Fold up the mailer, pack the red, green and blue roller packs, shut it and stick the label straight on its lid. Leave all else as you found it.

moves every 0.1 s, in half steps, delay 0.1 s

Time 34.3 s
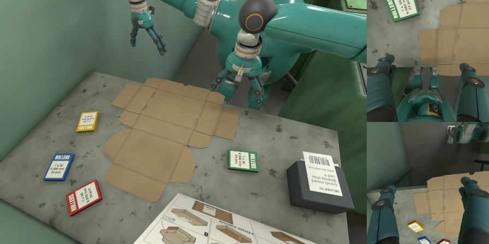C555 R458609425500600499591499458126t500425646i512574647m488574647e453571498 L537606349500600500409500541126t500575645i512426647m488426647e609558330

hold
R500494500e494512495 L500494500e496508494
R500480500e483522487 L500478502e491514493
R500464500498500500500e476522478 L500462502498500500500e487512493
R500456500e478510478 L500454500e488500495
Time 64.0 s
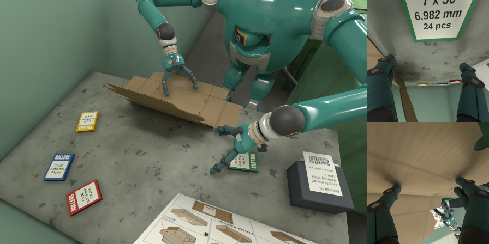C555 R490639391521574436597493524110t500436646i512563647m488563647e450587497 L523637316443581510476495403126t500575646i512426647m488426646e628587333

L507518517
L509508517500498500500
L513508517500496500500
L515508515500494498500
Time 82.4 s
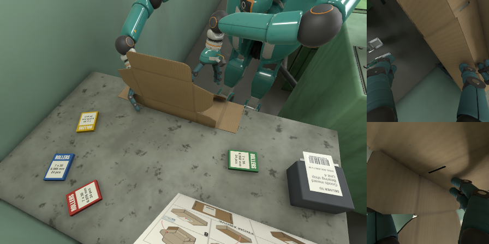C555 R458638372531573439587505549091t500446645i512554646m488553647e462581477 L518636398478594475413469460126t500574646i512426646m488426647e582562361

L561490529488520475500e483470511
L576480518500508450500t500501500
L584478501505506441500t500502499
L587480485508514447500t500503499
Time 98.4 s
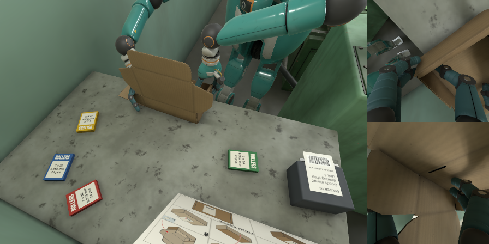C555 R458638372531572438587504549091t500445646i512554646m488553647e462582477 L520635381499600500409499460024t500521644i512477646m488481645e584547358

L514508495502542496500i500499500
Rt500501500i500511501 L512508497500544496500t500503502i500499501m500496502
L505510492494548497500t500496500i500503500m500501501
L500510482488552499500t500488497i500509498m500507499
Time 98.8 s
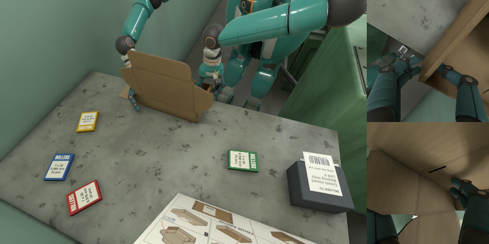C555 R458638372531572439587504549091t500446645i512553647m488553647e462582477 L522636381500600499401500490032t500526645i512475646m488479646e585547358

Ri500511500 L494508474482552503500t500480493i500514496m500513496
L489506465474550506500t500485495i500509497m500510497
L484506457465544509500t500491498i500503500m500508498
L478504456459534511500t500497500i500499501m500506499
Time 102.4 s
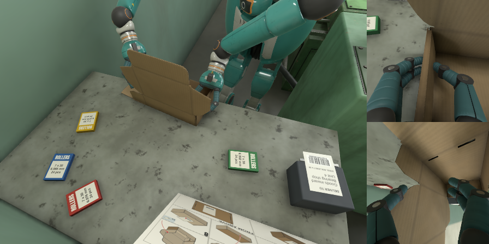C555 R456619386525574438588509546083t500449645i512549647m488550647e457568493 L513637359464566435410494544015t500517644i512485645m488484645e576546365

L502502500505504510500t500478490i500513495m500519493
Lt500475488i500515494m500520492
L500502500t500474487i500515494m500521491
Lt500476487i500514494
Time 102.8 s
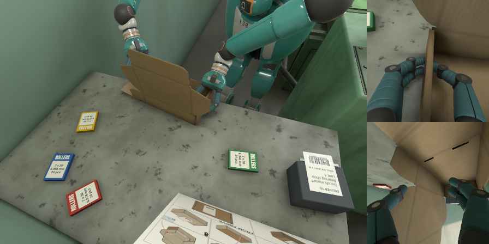C555 R457619388525574438588509546084t500449645i512550647m488550647e457567497 L513637359458566437412488546008t500513644i512489644m488488645e579546362

Lt500478488i500514494m500521491
hold
hold
R500504500
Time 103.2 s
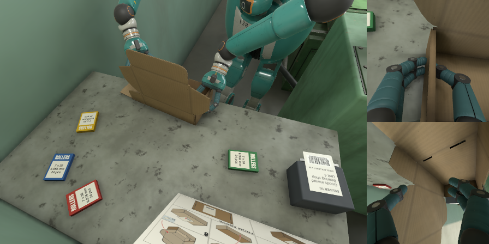C555 R457619388525574438588509547084t500449645i512550647m488550647e457567497 L513637359458566437412488546004t500511643i512492643m488490645e580546362

L502502502
R500504500
hold
hold
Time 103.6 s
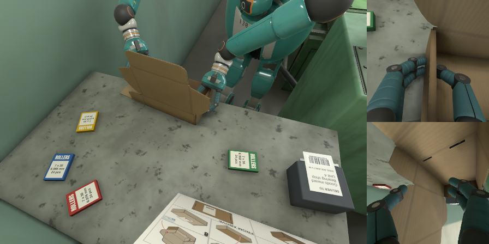C555 R457619388525574438588509547084t500449645i512550647m488550647e457567497 L513637359458566437412488546004t500511643i512492643m488490645e580546362

R517504493514512497500 L530502499500494502500
R537506483528522496500 L560502501500488502500
R554504473538528495500 L574502502500484500500
R560506471546534494500 L568500502500486500500e517496489
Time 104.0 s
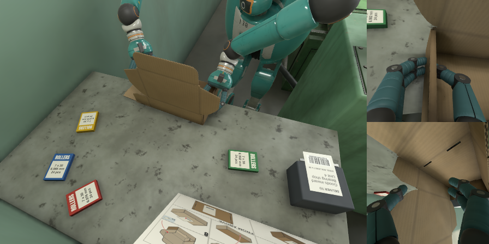C555 R462620386521581445593501538084t500449645i512550647m488550647e456565493 L522637360462566435409488541004t500511643i512492643m488490645e582546361

R560508469548538494500 L540500501500490500500e509496493
R560508469548538494500 L512500499e502498498
R562512469548538494500
R559514467546540496500t500501501
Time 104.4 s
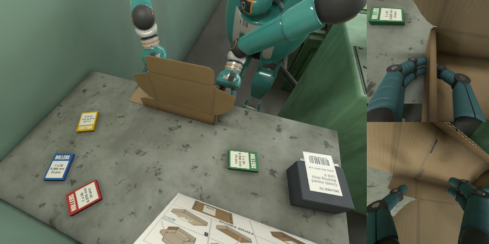C555 R475622379515595472599487509084t500449645i512550647m488550647e458562473 L529637360466566433407488535004t500511643i512492643m488490645e584546359

R556530469542542502500t500505501i500497500m500497500
R550548472535544509500t500502500i500498500m500498500
R536562475523538516500t500505500i500496500m500497500
R523566482514530519500t500498500i500499500m500500499
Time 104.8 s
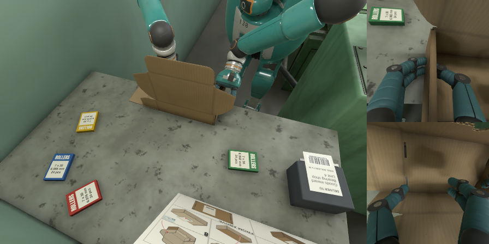C555 R487630373508600496596492474079t500452646i512548647m488548647e468563450 L529637360466566433407488535004t500511643i512492643m488490645e584546359

R511552491505518514500t500499500i500501500m500500499 L500500502
R504534498i500501500m500501500
R500518500i500501500
R500506500
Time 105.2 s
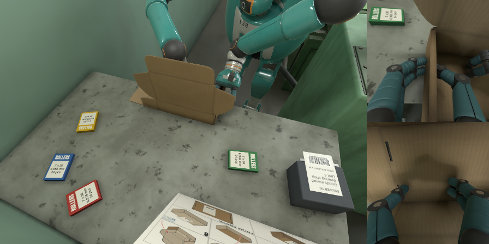C555 R489640372500600500593501464079t500451646i512548647m488548646e474567443 L529637360466566433407488535004t500511643i512492643m488490645e584546359

hold
hold
hold
Ri500501500
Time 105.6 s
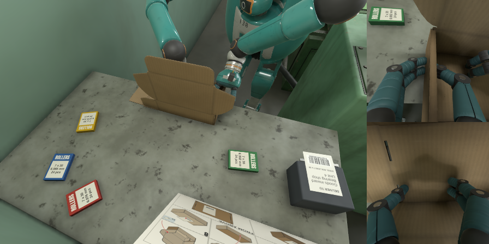C555 R489640372500600500593500464079t500451646i512547646m488548646e474568443 L529637360466566433407488535004t500511643i512492643m488490645e584546359

hold
hold
R500506500 L498502496496502498500i500513495m500521490
R500512500 L493510489489506493500
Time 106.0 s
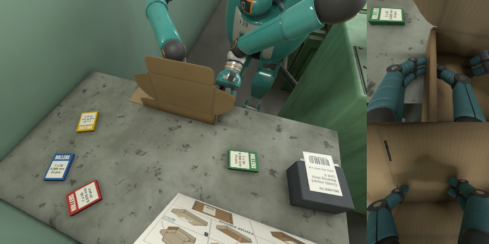C555 R489640372500600500593500464079t500451646i512548646m488548646e474568443 L529637360466566433407488535004t500511643i512492643m488490645e584546359

R500516500 L491518487483504489500
R502522502 L493522491483498489500
R500526502i500502501m500501501 L495522492487496493500t500477487i500515493m500518492
R500528502i500503501 L495522492
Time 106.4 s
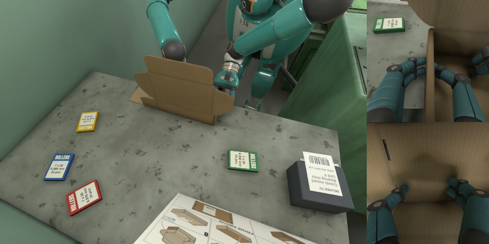C555 R489640371500600499593499463078t500451646i512546646m488546646e474568443 L528637359469560426407498537003t500511643i512491644m488491644e580548363

R500530502m500502501
Ri500504501m500503501
Ri500505501m500504501 L495520492t500488495i500508497m500509497
R498528504i500506501 Lt500501500i500501500m500501500
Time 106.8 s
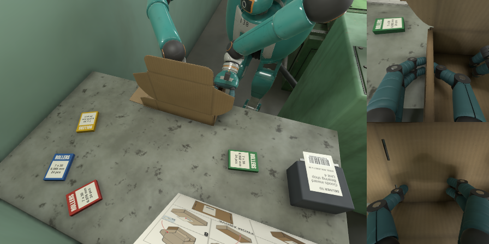C555 R489640371501600498593499464078t500450645i512546646m488546646e474568443 L528638359469561427407499538003t500511643i512491644m488491644e579548363

Rm500505501 L495518492t500502500i500499500m500499500
R498526502 Lt500502500i500498500m500498500
Ri500507501m500505501 L495514492
R500524502m500506501
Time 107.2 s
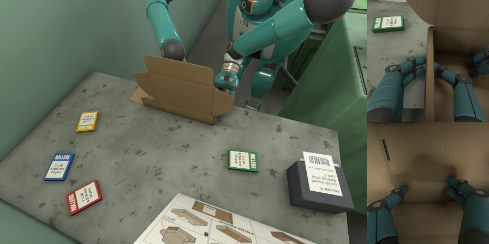C555 R489640371501600499593499464078t500451645i512546646m488546646e474568443 L528638359470562428408499538008t500514643i512488644m488488644e580547362

hold
R500526502i500507501
Rm500506501 L495514492488494499500
Ri500508501 L495514492488492495500
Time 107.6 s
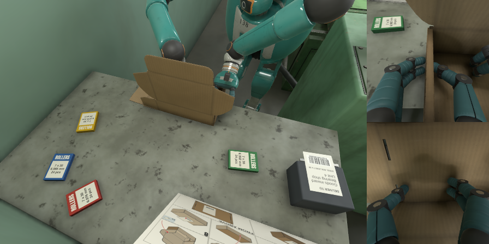C555 R489640371501600499593499464078t500452645i512547646m488547646e474568443 L528638359469562428408499538009t500514643i512488644m488488644e580547362

R502528502m500506501 L493514493487492493500
Ri500508501
R502530502t500498501 Lt500499499
Rm500507501
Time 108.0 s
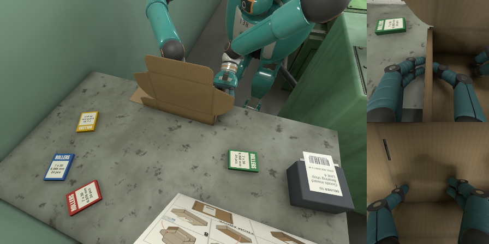C555 R488640371501600499593498464078t500452645i512547647m488547647e474568444 L528638359473562426407503537009t500514643i512488644m488488644e578548363

hold
Ri500509501
Rm500507500
Rt500497500 L496512494494496500500
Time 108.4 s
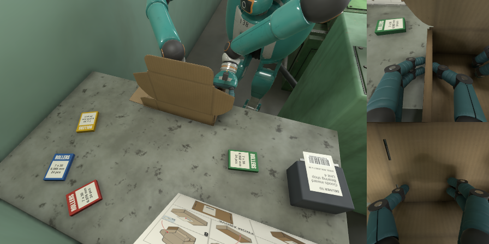C555 R488640371501600499593499464078t500452646i512547647m488547647e474568443 L528638359473561426407503537009t500514643i512488644m488488644e578548363

Rm500508500 L496506494500496500500
Rt500497499i500510500m500506500 L495496492506496500500t500506501i500494501m500494501
L497484492512498499500t500509502i500491502m500492502
Rt500502500i500502500m500501500 L502466500522500494500t500511502i500489502m500489502
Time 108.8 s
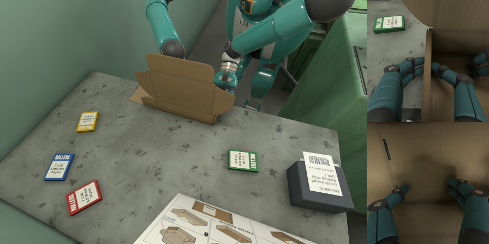C555 R488640371501600499593498464081t500451646i512547647m488553647e474568443 L528637358473566429407501536014t500517643i512485645m488485645e580546362

R502528504t500507500i500496500m500495500 L505448508533500489500
Rt500511500i500492500m500491500 L513436507543500484500t500507501i500492501m500492501
Rt500512500 L522428500552498480500
R500530504t500509500i500494500 L537438485557494491500
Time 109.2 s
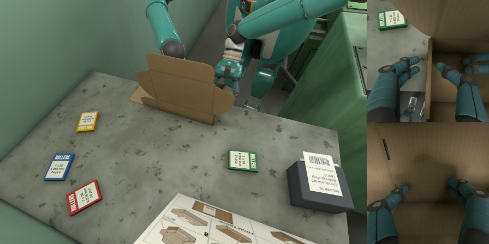C555 R489640371501600499593499464078t500453645i512546646m488551646e474568443 L530625360480584449407500536035t500527645i512475646m488475647e590534357

R498532504t500504500i500497500m500495500 L551460464555484515500m500498500e640476450
Rt500501501i500499501 L562486447551472530500t500501500e659504453
Rt500500501 L563502441547466536500e658524465
Ri500501501m500496501 L549510440545462534500e635534479
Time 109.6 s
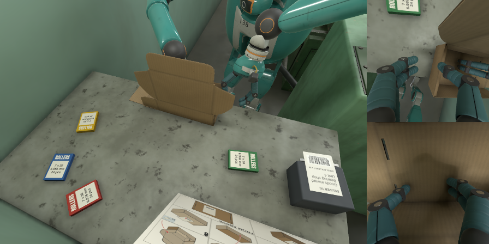C555 R489640371500600499593499464076t500455645i512545646m488550646e474568443 L541617353473594482405476518039t500529645i512472647m488472647e617528347

Rt500499500m500497501 L531510437547460528500e597536490
Ri500502501m500498501 L500502434546464522500e554534496
Rt500498500 L467500437546472518500
L451500462540482517500
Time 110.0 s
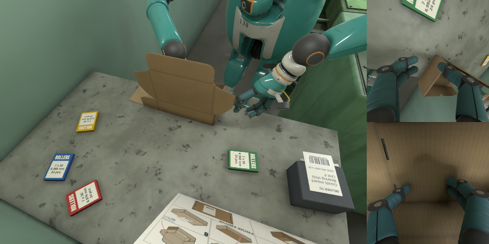C555 R489640371500600499593499464076t500454645i512545646m488550646e474568443 L545618340456590503412457480040t500529645i512472647m488472647e639535344

Ri500502501m500498501 L454506498527494514500
L470506527513502511500
Ri500503501 L494502545502504506500
L503496554498504502500
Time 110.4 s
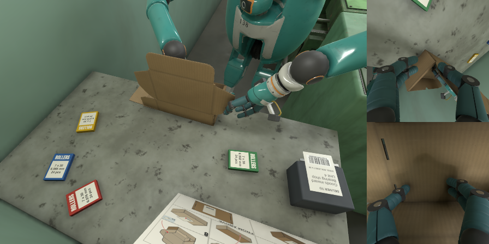C555 R489640371501600499593499464076t500454645i512545646m488550646e474568443 L537618342447583516417453469040t500529645i512472647m488472647e637543343

L493492557496504500500
L470488551490504501500
L445482541484502503500e448464504
Rm500499501 L430480522480500506500e432466508
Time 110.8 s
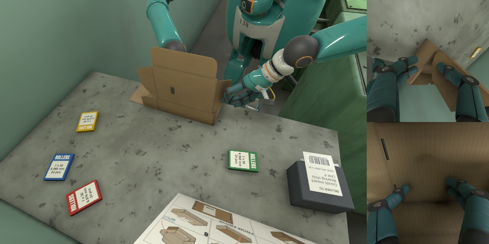C555 R489640371501600499593499464076t500454645i512544646m488550646e474568443 L535616352447584512417451474037t500526645i512472647m488472647e636539344

L422486501476500504500t500505502
L425494486478498502500t500506502
L436506477484498501500t500507502
L458508477490498501500t500506501
